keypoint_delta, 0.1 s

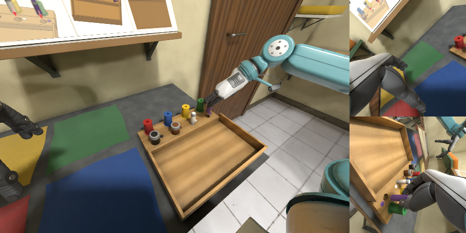R 138 266 371, -31 86 41, -80 -1 -60, 11, tips 16 32 125, 21 59 126, 4 57 125. L -239 173 100, 0 100 0, 53 0 -85, 96, tips 15 12 123, 21 -106 124, 4 -106 125. Base. Head -32 42. Camera 360, 0 67 74, 100 0 0

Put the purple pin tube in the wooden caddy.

R500512500491500493509500507t500511497i500493498m500495498 L500500500 B500500500 E499500
